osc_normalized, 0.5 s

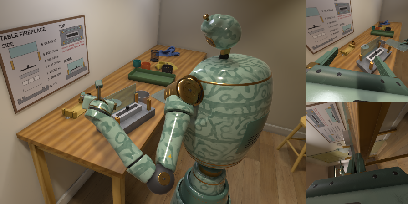R 482 -228 14, 33 94 -9, 0 -10 -100, 5. L 328 450 301, 87 -42 -26, -49 -82 -29, 110. Base. Camera -421 811 761, 65 -58 -50, -64 -77 6

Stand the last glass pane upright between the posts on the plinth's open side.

[0.003, -0.020, 0.263, -0.557, -0.043, 0.009, 1.00, 0.000, 0.000, 0.000, 0.000, 0.000, 0.000, -1.00, 0.000, 0.000, 0.000]
